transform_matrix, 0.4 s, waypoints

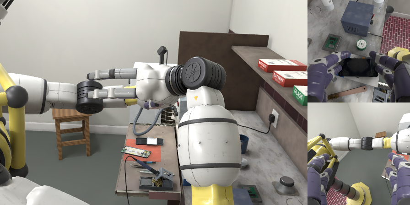R 492 -109 568, -20 90 -38, 94 7 -34, 202, tips 29 -117 235, 29 116 235, -29 116 235, -29 -116 235. L 848 -183 212, -19 -52 -83, -94 34 0, 65, tips 29 48 233, 29 -42 232, -29 -77 235, -29 76 235. Camera 31 -970 920, 52 77 -37, 84 -55 4
right matrix: 0.284 0.937 -0.203 0.492 0.430 0.065 0.901 -0.109 0.857 -0.343 -0.384 0.568; gripper: 0.202; thumb: 0.029 -0.117 0.235; index: 0.029 0.116 0.235; middle: -0.029 0.116 0.235; ring: -0.029 -0.116 0.235
left matrix: -0.287 -0.939 -0.190 0.848 -0.782 0.344 -0.520 -0.183 0.553 0.000 -0.833 0.212; gripper: 0.065; thumb: 0.029 0.048 0.233; index: 0.029 -0.042 0.232; middle: -0.029 -0.077 0.235; ring: -0.029 0.076 0.235

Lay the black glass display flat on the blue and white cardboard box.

left matrix: -0.305 -0.931 -0.203 0.848 -0.776 0.366 -0.514 -0.181 0.552 0.001 -0.834 0.204; gripper: 0.064; index: 0.029 -0.041 0.232; middle: -0.029 -0.062 0.235; ring: -0.029 0.060 0.235
